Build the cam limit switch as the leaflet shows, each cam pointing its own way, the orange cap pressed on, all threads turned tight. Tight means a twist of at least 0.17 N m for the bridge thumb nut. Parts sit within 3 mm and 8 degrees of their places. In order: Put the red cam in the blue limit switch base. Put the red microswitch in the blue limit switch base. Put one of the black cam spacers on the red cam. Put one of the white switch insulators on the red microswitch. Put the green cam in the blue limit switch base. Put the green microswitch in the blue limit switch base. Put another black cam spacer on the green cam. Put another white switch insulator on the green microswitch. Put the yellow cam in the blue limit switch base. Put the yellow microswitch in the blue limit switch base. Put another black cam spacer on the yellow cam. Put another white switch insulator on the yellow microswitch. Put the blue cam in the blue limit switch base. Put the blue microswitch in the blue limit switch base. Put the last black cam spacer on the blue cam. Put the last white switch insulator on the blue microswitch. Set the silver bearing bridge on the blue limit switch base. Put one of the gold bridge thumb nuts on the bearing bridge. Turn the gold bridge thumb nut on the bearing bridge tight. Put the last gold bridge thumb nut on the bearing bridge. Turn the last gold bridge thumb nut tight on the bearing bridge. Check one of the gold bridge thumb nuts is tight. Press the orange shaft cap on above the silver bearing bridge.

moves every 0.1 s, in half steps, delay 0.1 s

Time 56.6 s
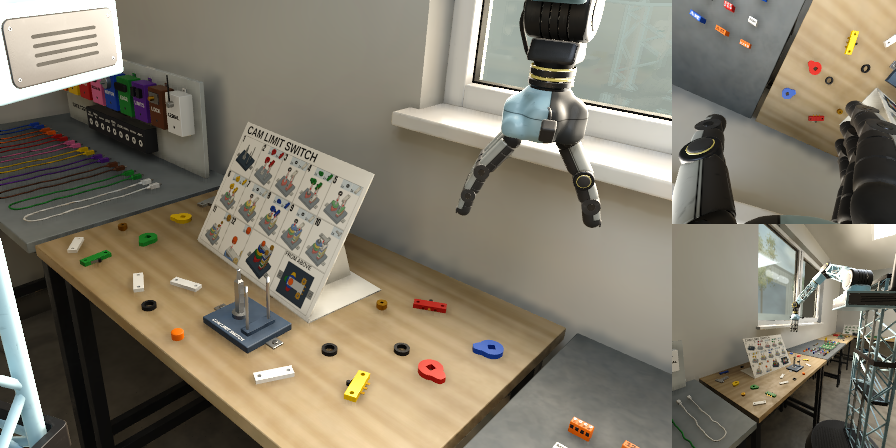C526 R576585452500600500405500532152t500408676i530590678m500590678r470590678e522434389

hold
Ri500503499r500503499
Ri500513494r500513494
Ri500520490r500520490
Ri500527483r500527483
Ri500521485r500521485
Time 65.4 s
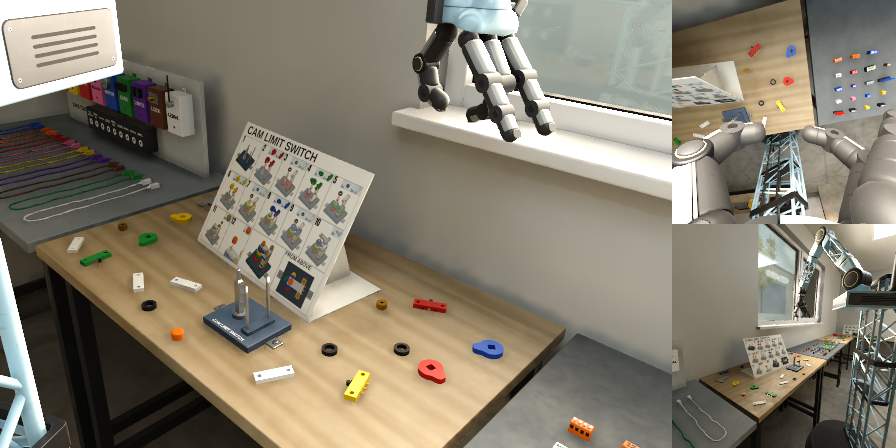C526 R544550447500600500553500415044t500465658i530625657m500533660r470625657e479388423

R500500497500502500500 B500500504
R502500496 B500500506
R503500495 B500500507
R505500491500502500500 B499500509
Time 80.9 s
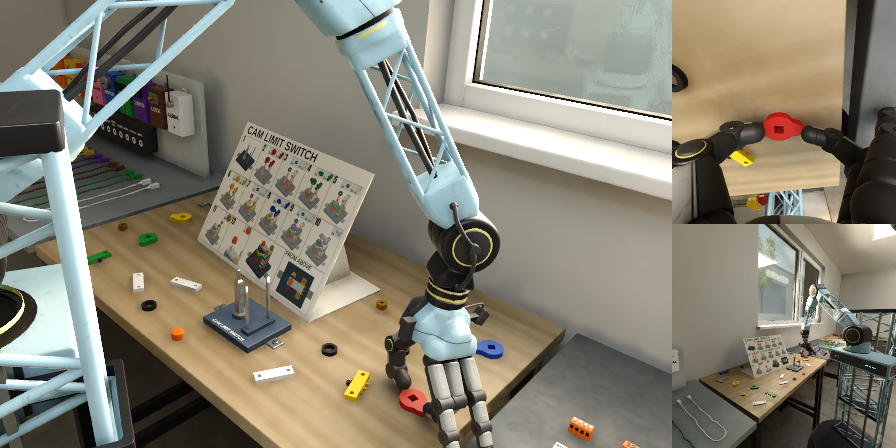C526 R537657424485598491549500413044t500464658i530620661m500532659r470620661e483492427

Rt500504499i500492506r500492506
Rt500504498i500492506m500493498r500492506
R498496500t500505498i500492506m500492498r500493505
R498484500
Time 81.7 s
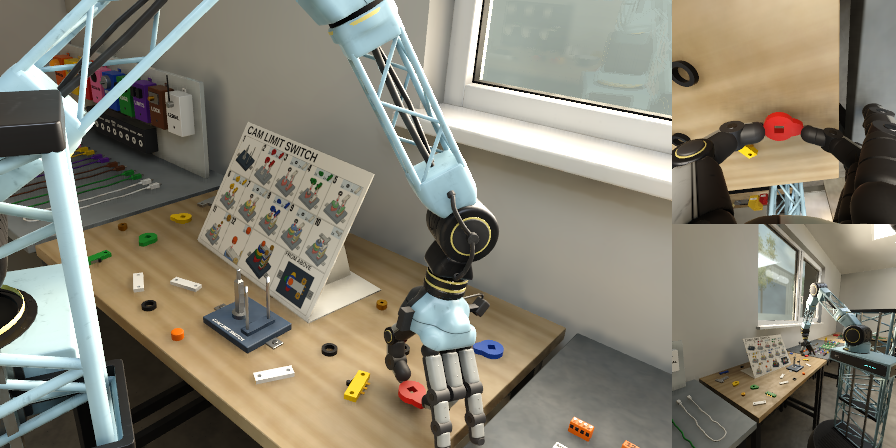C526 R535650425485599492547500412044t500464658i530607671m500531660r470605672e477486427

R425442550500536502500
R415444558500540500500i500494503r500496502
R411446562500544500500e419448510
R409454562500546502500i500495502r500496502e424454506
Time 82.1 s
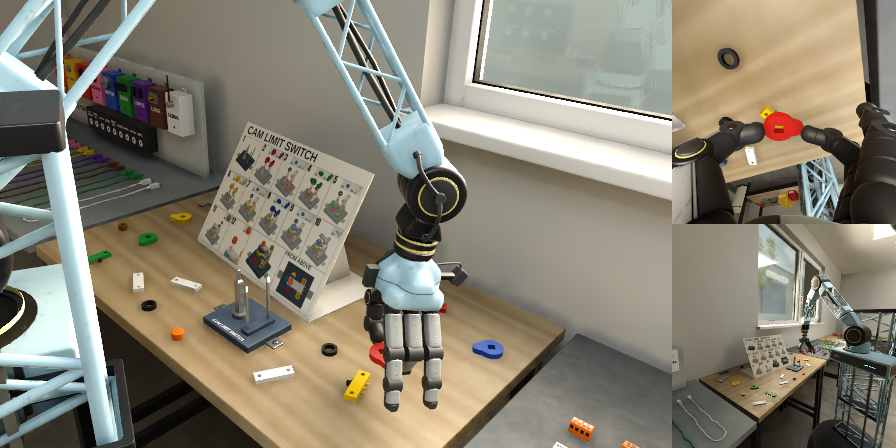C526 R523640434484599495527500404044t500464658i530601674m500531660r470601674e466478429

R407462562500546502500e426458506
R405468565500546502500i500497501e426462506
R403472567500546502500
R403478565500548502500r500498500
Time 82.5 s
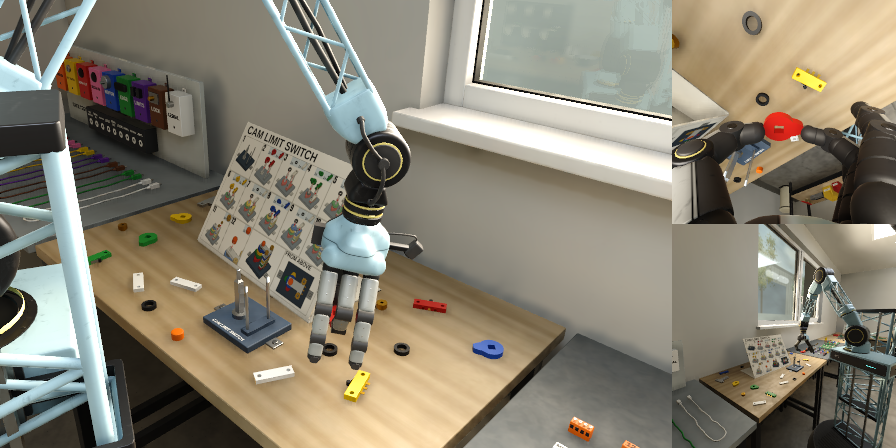C526 R501631448484599501491500400044t500464658i530595676m500531660r470598675e446467431

R403482565502548502500
R401484567502548500500r500498501
R403484565500546500500
R403484565500546502500
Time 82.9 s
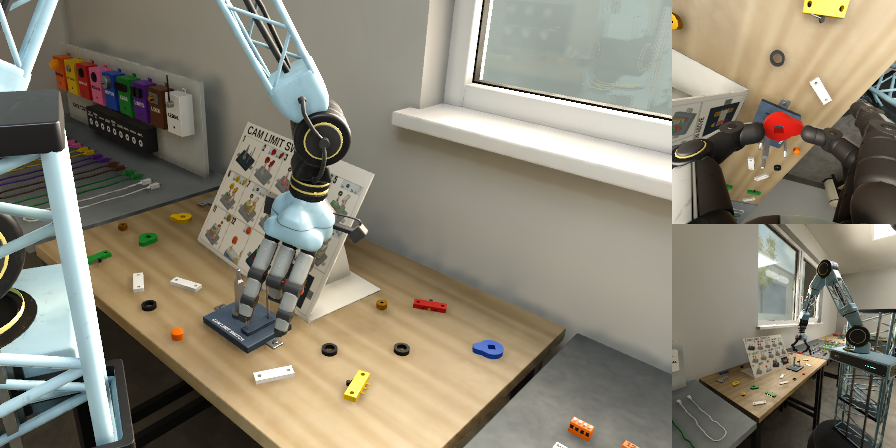C526 R481627461485599507458500409044t500464658i530595676m500531660r470595676e431462431

R411486560500542502500
R423488550502538502500
R444494537502528500500
R465504524500518500500
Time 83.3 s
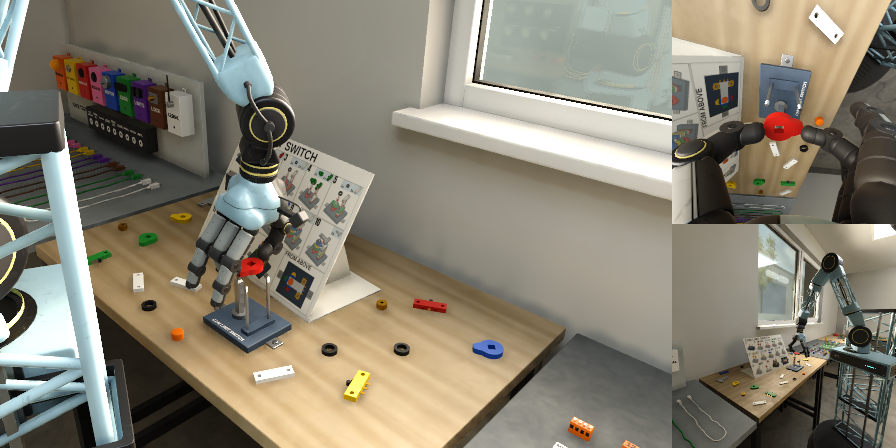C526 R464625472487599511434500425044t500464658i530595676m500531660r470595677e420459430

R483508511500508502500
R494506506
hold
hold
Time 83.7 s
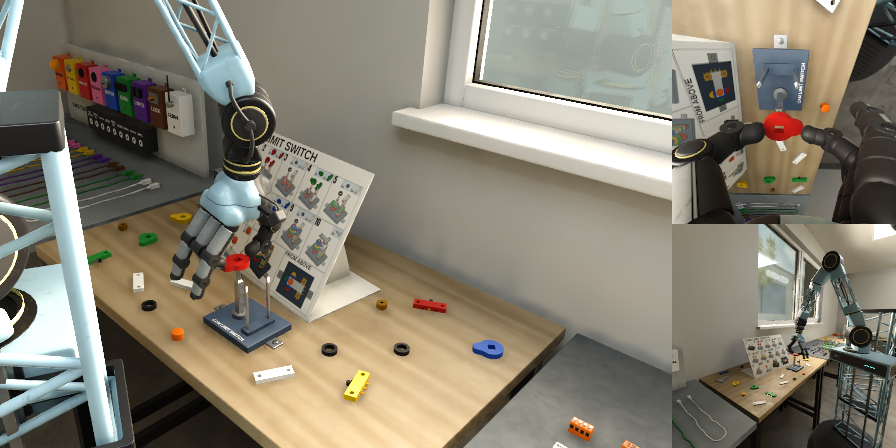C526 R461626475488598512430500429044t500464658i530595676m500531660r470595677e420459431

hold
hold
R500502502498500498500
R500506506496498498500
R498510506496498498500
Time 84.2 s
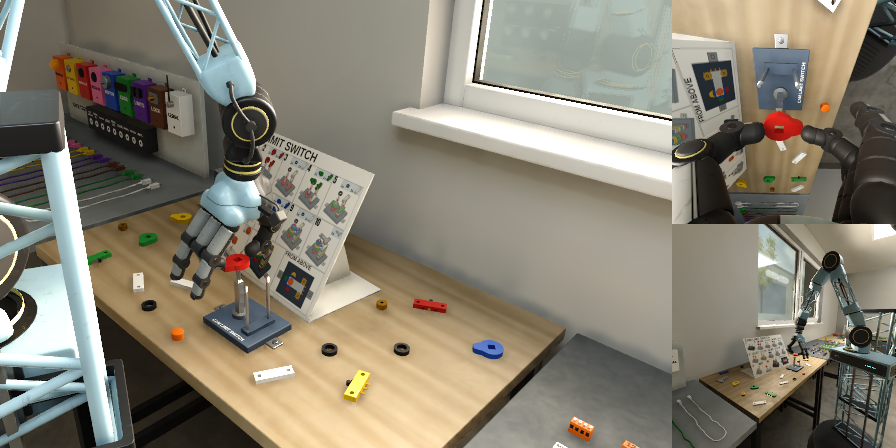C526 R461626475488599512430500429044t500464658i530595676m500531660r470595677e420459432

R500512502
R500514498
R500518498e517508511
R500522500e519510513
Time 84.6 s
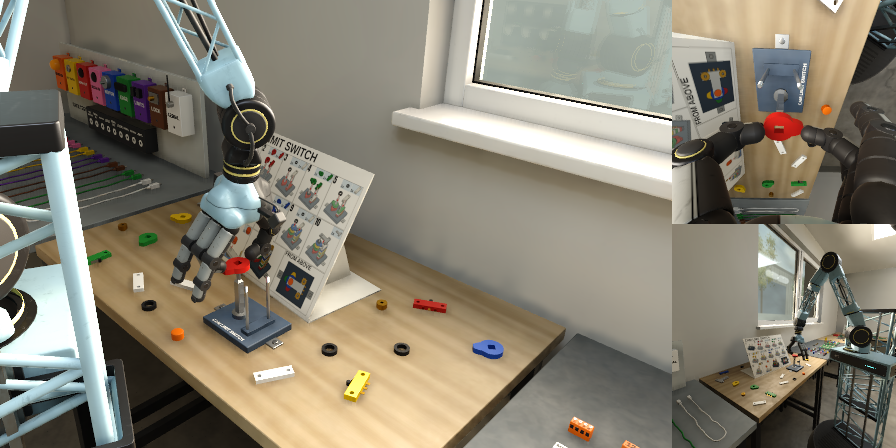C526 R461629475489599510430499428044t500464658i530595676m500531660r470595677e421461435

R500524500e519512515
R500524500e517512517
R500524500e517512517
R500526500e519514519
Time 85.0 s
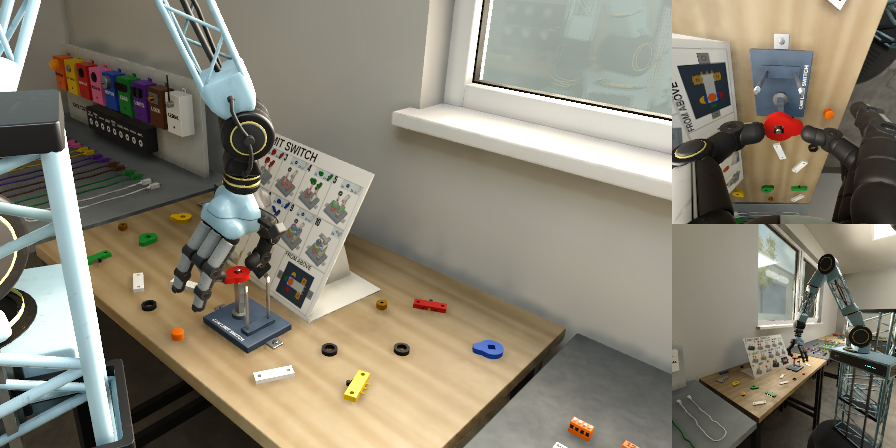C526 R461633475489599510430499428044t500464658i530595676m500531660r470595677e424462437

R500532500e525518521
R500544500e535524526
R500554500e544530532
R500556500e549532530
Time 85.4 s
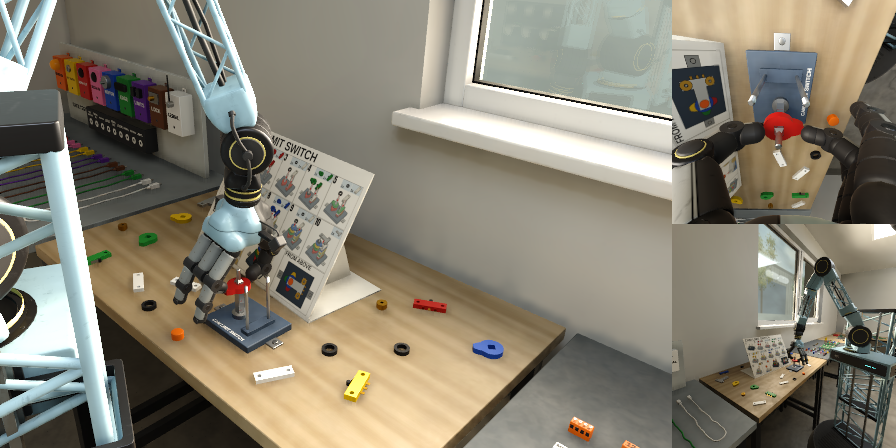C526 R461641475489599510430499428044t500464658i530595676m500531660r470595677e431467444

R500550500e547530524
R500536498500500500500e537524516
R500524500t500505498m500492497e526514509
Rt500502499m500497499e512506503
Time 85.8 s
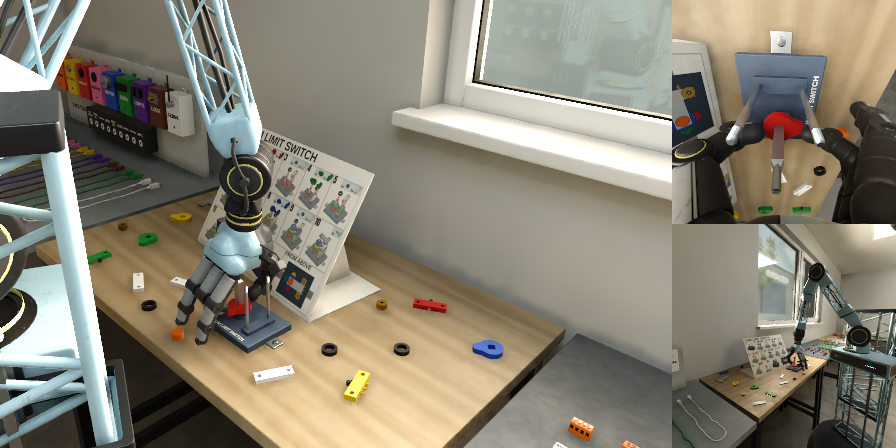C526 R461650475488599510430499428044t500464658i530595676m500531660r470595677e438472448

Rt500500501m500501500
R500498500t500499500
Rt500499501m500502500
Rt500499502i500502499m500502500r500502499
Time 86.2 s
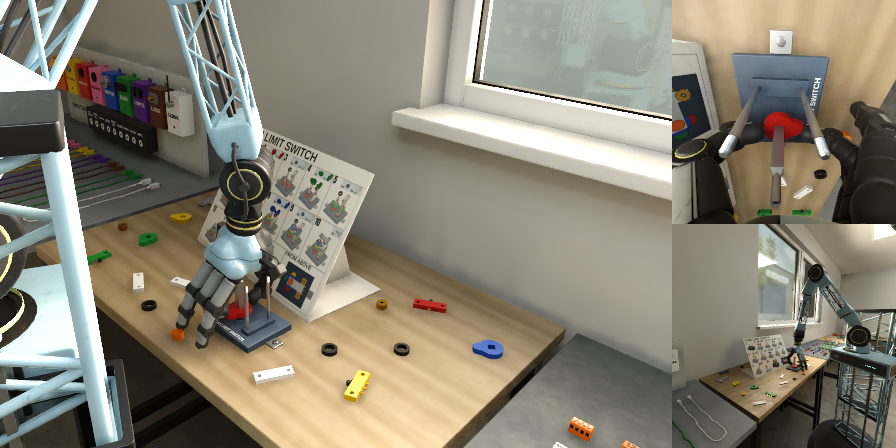C526 R461651475488599510430499428045t500464658i530595676m500532660r470595677e439472448

Rt500499501i500515492m500503502r500516491
Rt500499501i500517491r500517491
Ri500516490m500502501r500516490
Ri500515490r500514490
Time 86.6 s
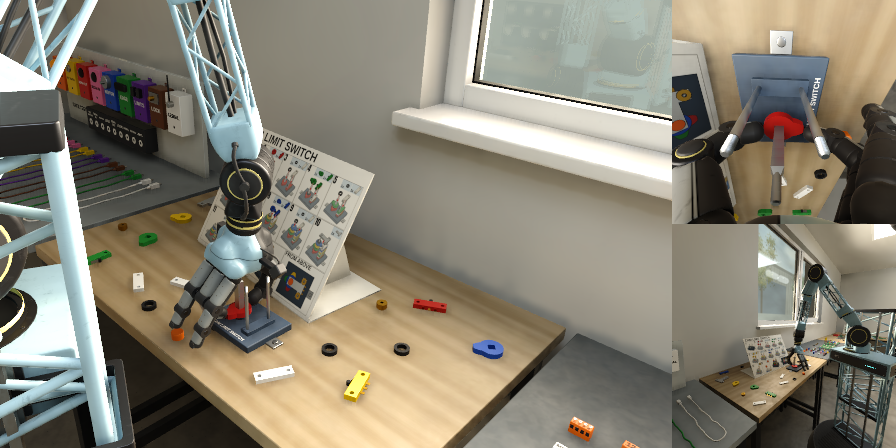C526 R461651475488599510430499428049t500463660i530611667m500535662r470611668e439472448

R500492500i500512491r500512491
R500480500i500509493r500509492
R500458500
R498436500i500504496r500504497
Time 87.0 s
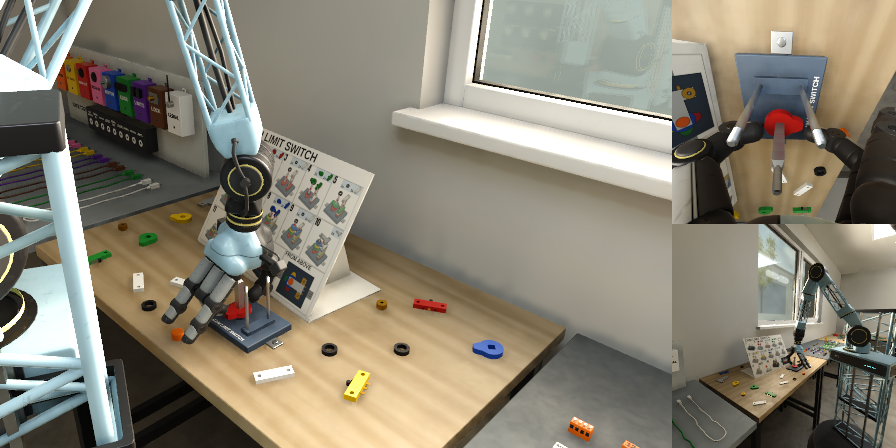C526 R461647475488599510430499428050t500462660i530623659m500536662r470620661e435470446

R498420500i500502498r500503497
R498412500r500504496
R508416494498498500500t500503498m500497498
R525428483498494500500t500507498m500493498
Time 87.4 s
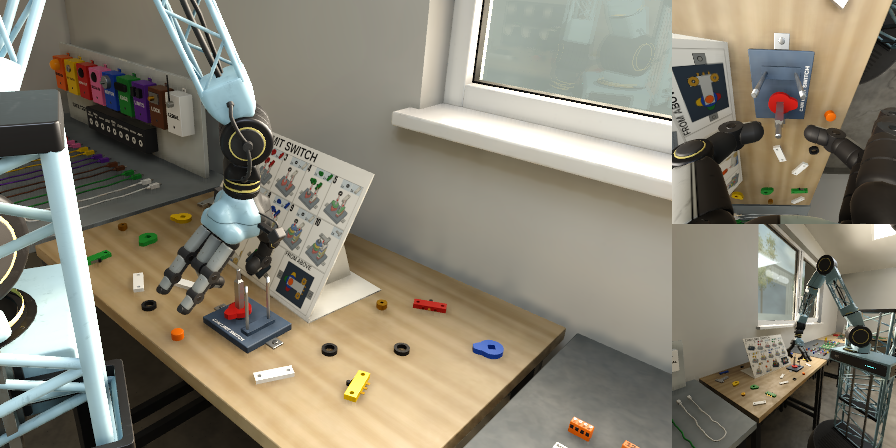C526 R461630475489599510431499428049t500463660i530622659m500535661r470624657e421461436

R552454464496484498500t500510498m500490499
R581488444494474494500t500509499m500489500e529500485
R601514431494468492500t500507500m500495500
R610524425494468492500t500504500m500495500
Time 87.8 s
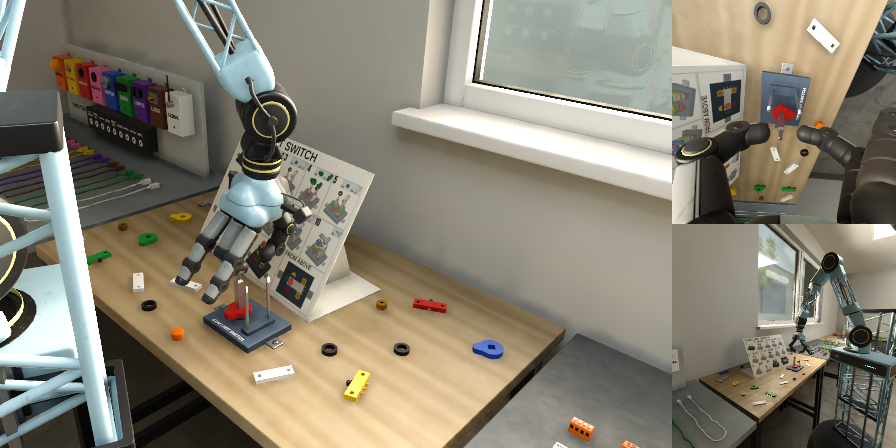C526 R475626465491599506443499418028t500473658i530622659m500524660r470625657e425460432

R612526429494468492500
R613528435494468490500t500502500
R618532460496470490500t500499499m500498499r500500501
R620534498496476492500t500501499i500500499m500495498r500496503e577544530
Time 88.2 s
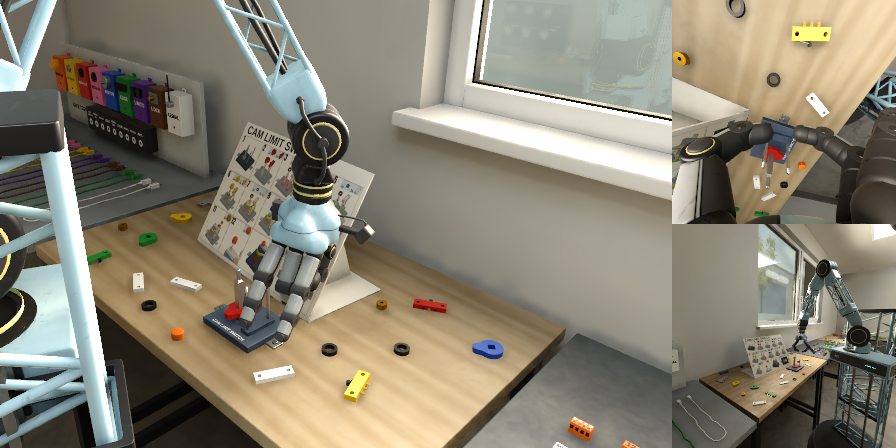C526 R498631453495600501462500408023t500475658i530622659m500521660r470625656e439466435

R618536538496482494500t500502500i500502498m500500501r500499500
R613538566498486494500t500502500m500498500r500499500
R602536583500490494500m500502501r500505496
R596534593i500505496r500505496
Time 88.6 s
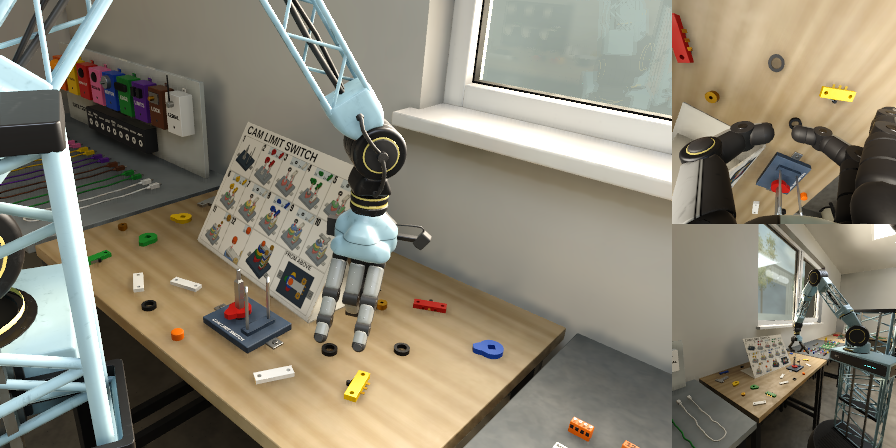C526 R521638464498600499472499404020t500476658i530621661m500519660r470619662e453478445

R591532601502496496500
R587534602r500503497e550572552
R580530594e544570546
R570526581502498498500e538564540
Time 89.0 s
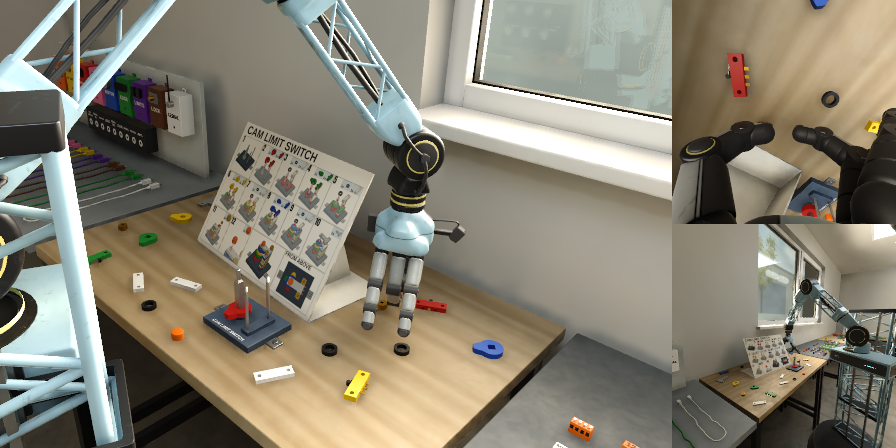C526 R538645483499600499474499403021t500476658i530625657m500521660r470624658e462492457

R553520565r500501499e527550529
R536514546e519534519
R519508525e510518508
R508502510
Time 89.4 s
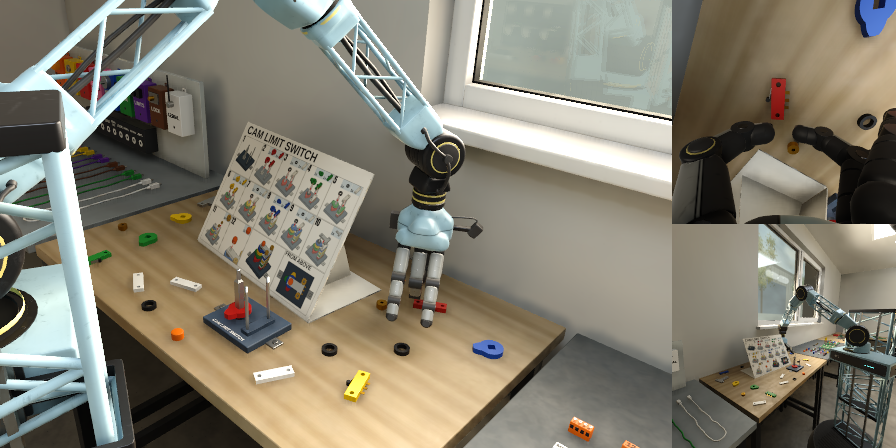C526 R546648493499600500475499403021t500476658i530625657m500521660r470624657e467501462

R502502502500500498500
hold
hold
hold
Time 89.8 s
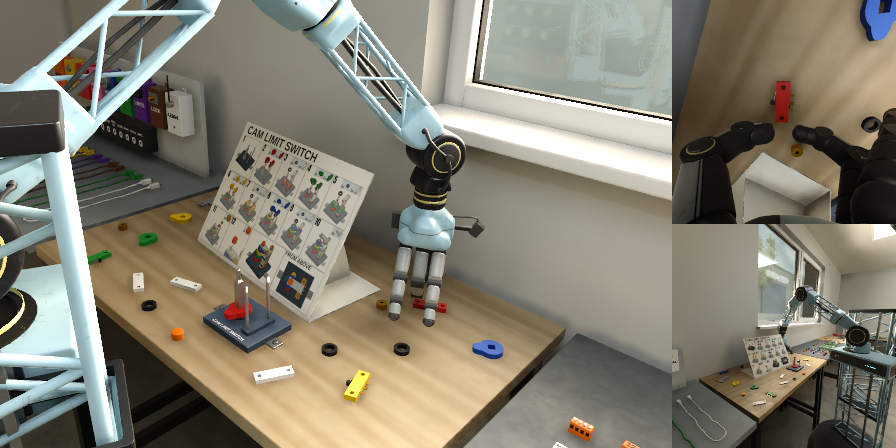C526 R547648493500600500475500403021t500476658i530625657m500521660r470624657e467501462

R498510500
R498524502
R498536502
R500538500
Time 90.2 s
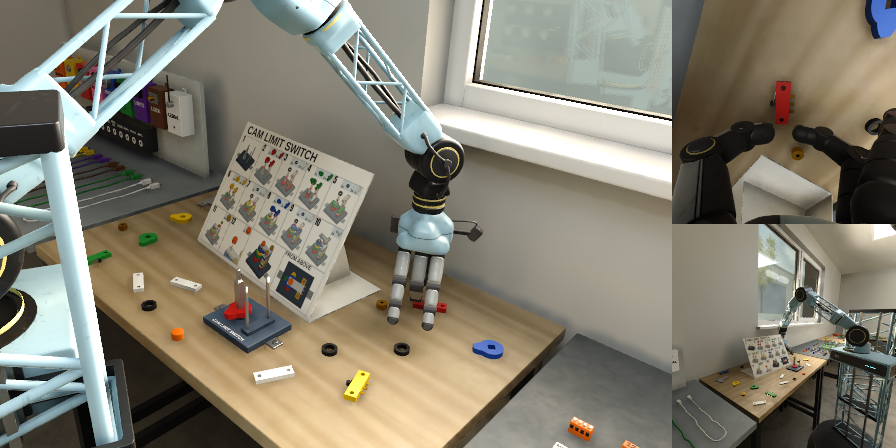C526 R546652494500600500475499403021t500476658i530625657m500521660r470624657e468503463

R500530500
R500522500t500502500m500498500
R500510502t500505500m500495500
R500504500m500495500
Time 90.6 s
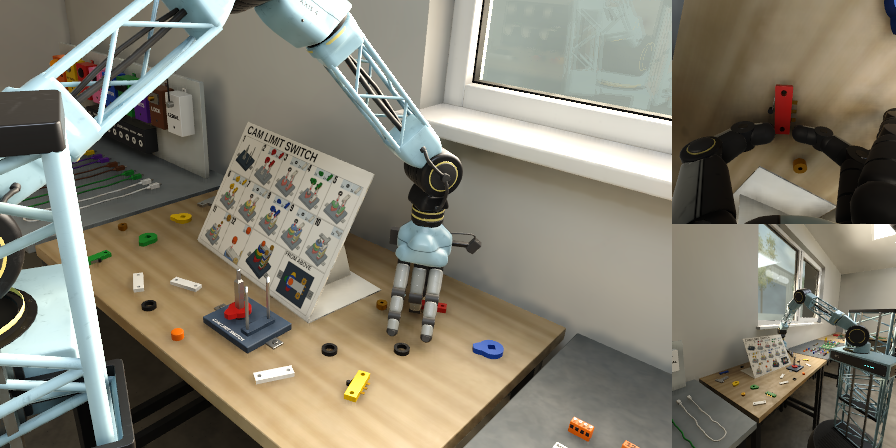C526 R546657494500600500475500403017t500478658i530625657m500519660r470624657e469506464

Rt500504500m500495500
Rt500499500m500499500
Rt500500499i500498502m500497498r500498501
Rt500502498i500495505m500495497r500493506
Ri500493506r500492506
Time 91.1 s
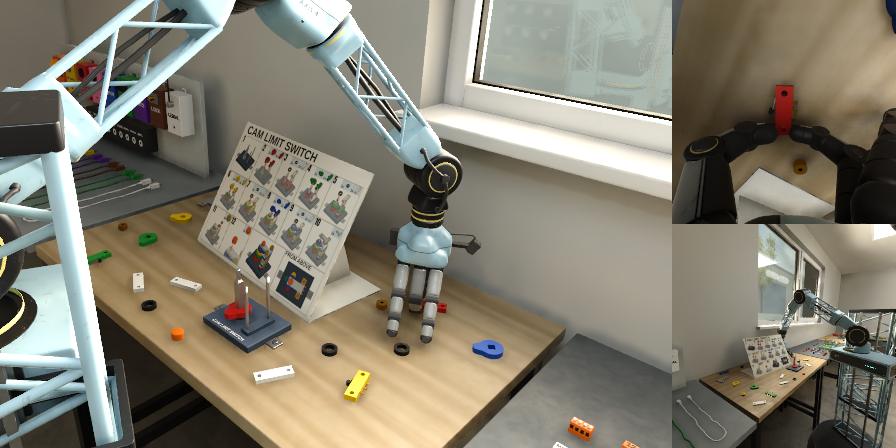C526 R546657494500600500475500403013t500479658i530624658m500516660r470623658e470506464

Rt500503499i500492506r500492506
Ri500492506m500495498r500492506
Ri500492506r500492505
Rt500504498i500492505r500492505
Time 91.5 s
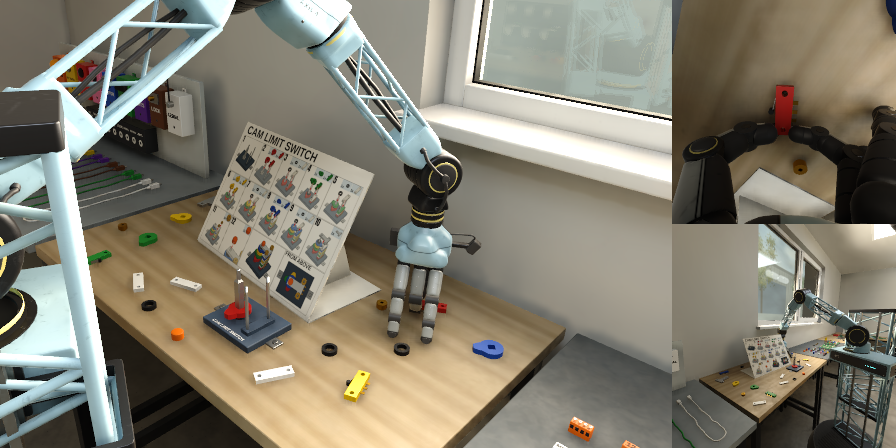C526 R546657494500600500475500403013t500480658i530614665m500516660r470613666e469506464

Ri500492505r500492505
Ri500492505r500492505
R498496500502498500500i500492505m500494498r500492505
R500484500i500492505r500492505
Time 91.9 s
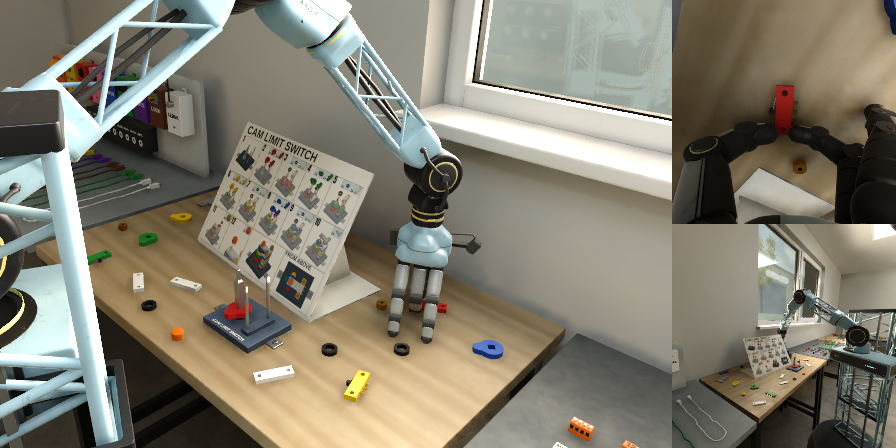C526 R546657494500600499475499403013t500480658i530609669m500516660r470607669e469506464

R496468496i500492504r500492504
R489450485502502498500r500492504
R472436465i500496502
R455428442500504500500i500495502
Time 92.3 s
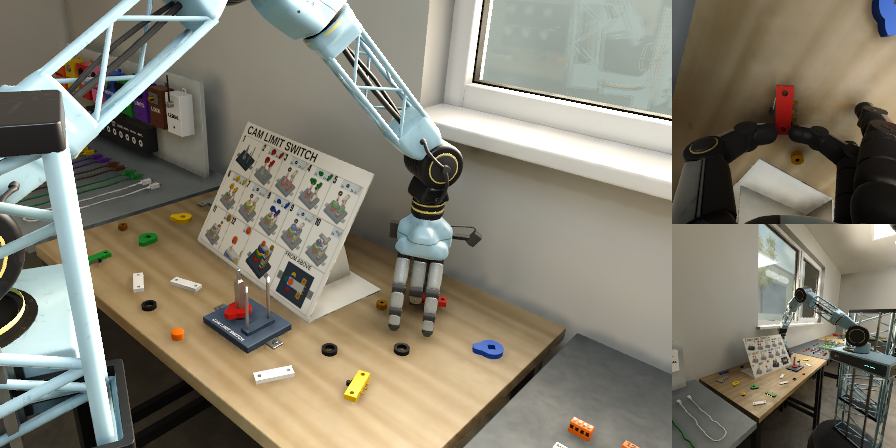C526 R545650492500600500475500403012t500480658i530599674m500516660r470597675e465498461

R439428427e453414446
R428432424500496502500
R417440426500484502500
R407448429498472502500
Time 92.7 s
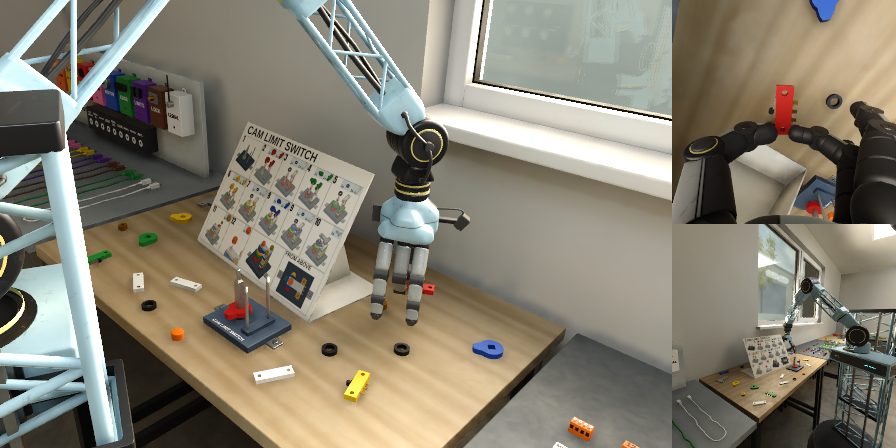C526 R533636478500600501476501403012t500480658i530595676m500516660r470595676e455481449

R399458435498460500500
R393466439498450500500
R389472443498444502500e443440427
R389476445498440502500
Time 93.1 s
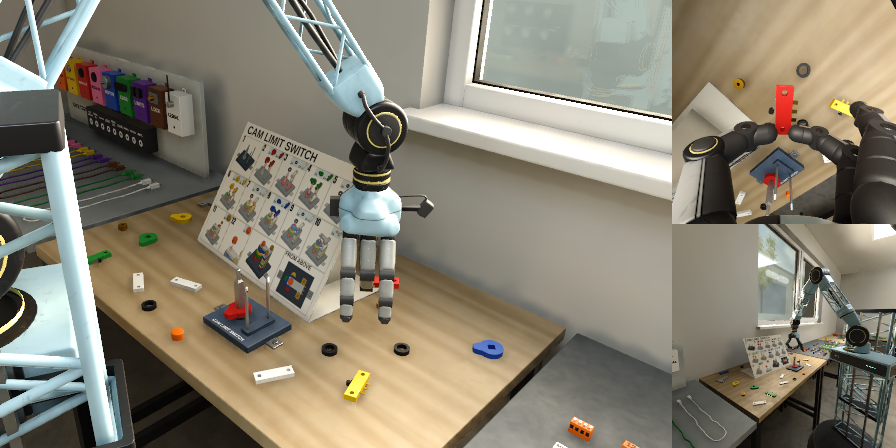C526 R513628464501600501505501400012t500480658i530594676m500516660r470595676e442467435

R386480450498436502500
R382482454498436502500
R381488474498438502500
R382496500500444502500
